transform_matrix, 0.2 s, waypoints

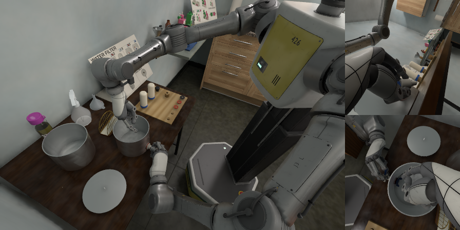R 627 11 191, -61 -32 -72, 36 70 -62, 0, tips 27 86 101, 31 119 131, 5 43 71, -11 40 63. L 561 98 42, 32 -81 -49, 33 58 -75, 14, tips 16 -35 134, 25 -67 135, 6 -64 135, -11 -47 60. Base. Camera 572 485 710, -13 -67 -73, -99 10 9
right matrix: -0.703 0.364 -0.611 0.627 0.640 0.698 -0.321 0.011 0.310 -0.617 -0.723 0.191; gripper: 0.000; thumb: 0.027 0.086 0.101; index: 0.031 0.119 0.131; middle: 0.005 0.043 0.071; ring: -0.011 0.040 0.063
left matrix: -0.890 0.326 0.320 0.561 -0.080 0.578 -0.812 0.098 -0.450 -0.748 -0.489 0.042; gripper: 0.014; thumb: 0.016 -0.035 0.134; index: 0.025 -0.067 0.135; middle: 0.006 -0.064 0.135; ring: -0.011 -0.047 0.060
base: 0.000 0.000 0.000

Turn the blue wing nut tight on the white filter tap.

right matrix: -0.694 0.375 -0.614 0.626 0.650 0.693 -0.311 0.011 0.309 -0.615 -0.725 0.157; thumb: 0.028 0.085 0.102; middle: 0.006 0.043 0.069
left matrix: -0.890 0.326 0.320 0.561 -0.080 0.578 -0.812 0.098 -0.450 -0.748 -0.488 0.042; gripper: 0.000; thumb: 0.015 -0.054 0.128; index: 0.023 -0.054 0.131; middle: 0.006 -0.058 0.133
